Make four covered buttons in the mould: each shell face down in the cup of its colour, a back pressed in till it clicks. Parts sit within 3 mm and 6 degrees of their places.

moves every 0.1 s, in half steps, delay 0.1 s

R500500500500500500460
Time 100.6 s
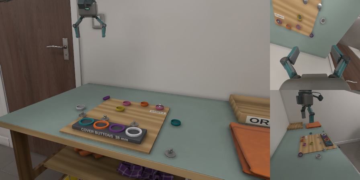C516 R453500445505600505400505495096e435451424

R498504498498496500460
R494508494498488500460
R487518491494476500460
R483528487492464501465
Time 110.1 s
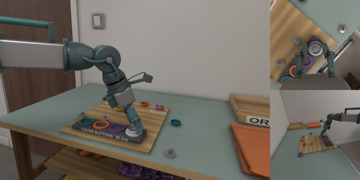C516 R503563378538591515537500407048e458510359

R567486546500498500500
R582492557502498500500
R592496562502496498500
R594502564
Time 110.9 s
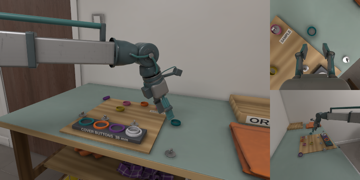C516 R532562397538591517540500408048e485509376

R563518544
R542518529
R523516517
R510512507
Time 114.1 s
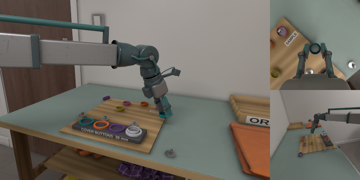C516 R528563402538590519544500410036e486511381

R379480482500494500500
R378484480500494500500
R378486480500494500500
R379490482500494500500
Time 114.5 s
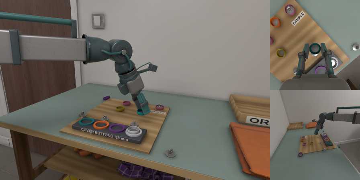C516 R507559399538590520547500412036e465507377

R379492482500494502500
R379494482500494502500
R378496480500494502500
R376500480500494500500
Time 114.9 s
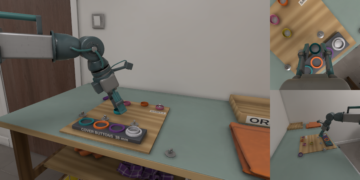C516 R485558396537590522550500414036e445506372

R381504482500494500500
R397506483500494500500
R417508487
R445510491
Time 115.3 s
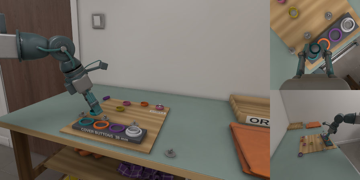C516 R466558393537590523553500415036e425506367

R466510496
R484508499
R494506498500498500500
hold
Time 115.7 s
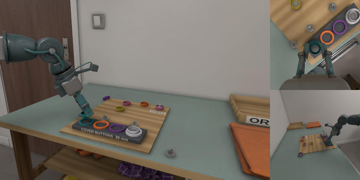C516 R460560392536590523554500416036e418507365

R500502500
hold
hold
R500512500
R500522500
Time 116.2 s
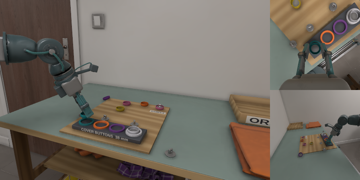C516 R460560392536590523555500416036e418508365

R500528500
R500524500
R502518500
R500514500498500502512
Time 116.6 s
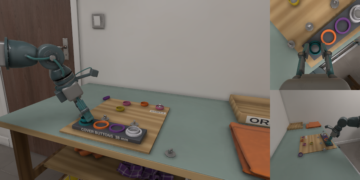C516 R460565392536590523555500416036e418511365

R500508500
hold
R500500500500500500500
hold
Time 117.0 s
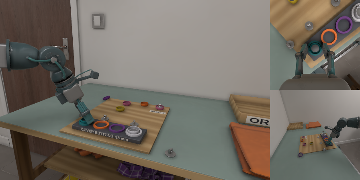C516 R460566392535591523555500416048e419512365

hold
R500494500
R500486502
R501478518500502498500
R500474536498504494500
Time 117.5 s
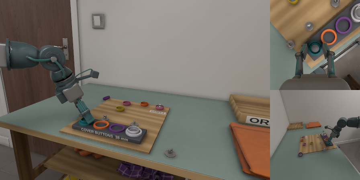C516 R460565392536591523555500416048e419511365

R502476566497504490500
R504480590497506488500
R503488610495506486500
R504492620495508486500
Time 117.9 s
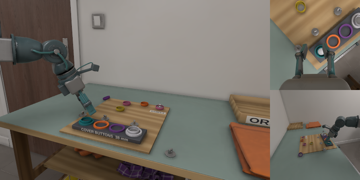C516 R460561401540589521552496415048e417509374

R502496626495508484500
R504496628495506484500
R502500630495506482500
R502502628495506482500
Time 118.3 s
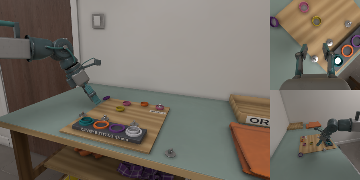C516 R461560423549586515548489413048e416509396

R502506628497506482500
R504508628497506484500
R504510628495506484500
R502514624495506484500
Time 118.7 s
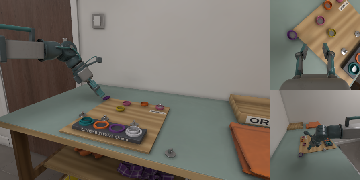C516 R461561445558581511543481412048e413513419

R501516606495504484500
R501518584497502488500
R502518556497502492500
R500516534
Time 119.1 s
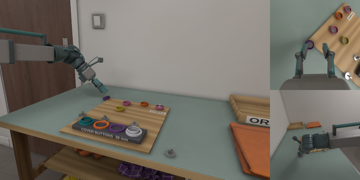C516 R462563464565575507538475411048e412518439

R501512516
hold
R500504502
hold
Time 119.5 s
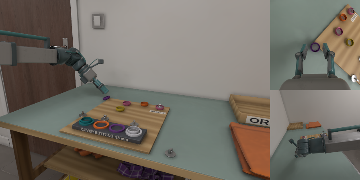C516 R462566469567574506537474411048e412520444

hold
hold
R502510496502498498500
R506520494502498496500
R508524494
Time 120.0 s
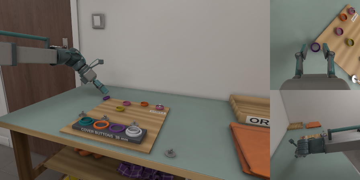C516 R462566469567574506537474411048e411521444

R508522496
R506516498
R506512498
hold
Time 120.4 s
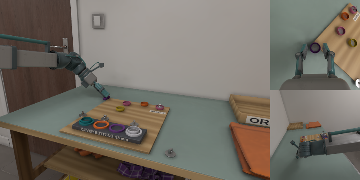C516 R463570468568573507537474411048e412525443

hold
hold
R500500500500500500485
hold
hold
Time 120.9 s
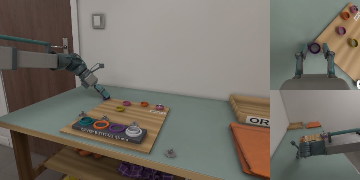C516 R464571468568573507537474411048e412525442

hold
hold
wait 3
R500494500
R500484498
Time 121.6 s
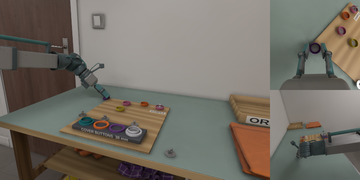C516 R464571468568573507537474411037e412525442

R503470490
R506460476502500504500
R515458447503502508500
R523462418505502510500
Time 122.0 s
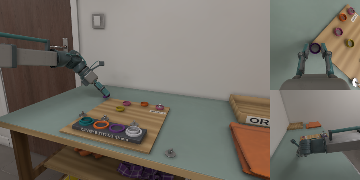C516 R464567466567573507537474411037e413522441

R529470396505500512500
R533474382505500514500
R534480376505500514500
R536484373505502514500
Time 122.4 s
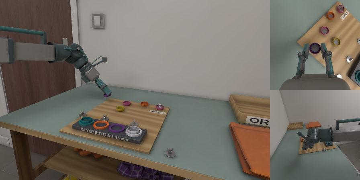C516 R469561450562578509539479410037e418514425

R536488373505502516500
R536490373505500516500
R536492373505500516500
R536494373505500514500
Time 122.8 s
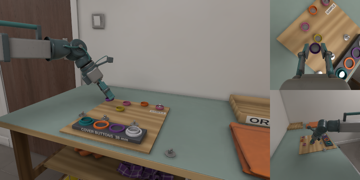C516 R475558428555583511540486409037e426510404

R536496373505500514500
R536498373505500514500
R536500373505500516500
R534502376505500514500
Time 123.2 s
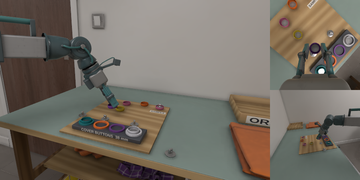C516 R481558406547587515541493409037e434507383

R529506392505500512500
R525510414503500510500
R516512443
R512512465
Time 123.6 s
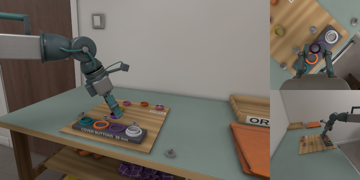C516 R486558386540590518542499409037e441506365

R505508482
R501506492500500500500
hold
hold
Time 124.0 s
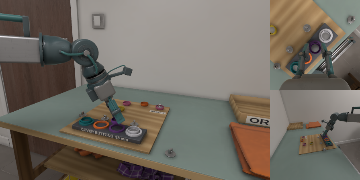C516 R488560382539590517542499409037e443507361

hold
R500512502
R502522502500500502500
R502526502
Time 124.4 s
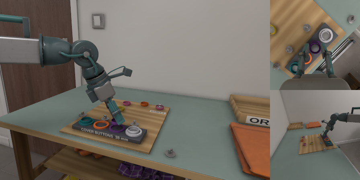C516 R488561382539590518542500409037e443508361

R502524500
R500518500
R500514500500498500511
hold
